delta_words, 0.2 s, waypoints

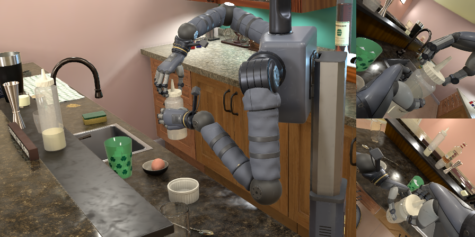R -54 502 1725, 0 100 0, -74 0 -67, 53, tips 15 14 124, 22 83 125, 4 82 125, -12 75 121, -28 77 109. L -56 579 1731, 2 18 98, 100 0 -2, 53, tips 15 -10 124, 20 -77 126, 4 -79 126, -13 -84 122, -27 -87 110. Camera 1748, -2 33 94, 100 7 0

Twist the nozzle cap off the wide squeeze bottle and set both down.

R up 3 tipaway 0 close 14t502536490i498479496m501486497r500500500l500500500 L up 1 tipaway 0 close 15t503464492i500519496m500511497r501505500l500499500
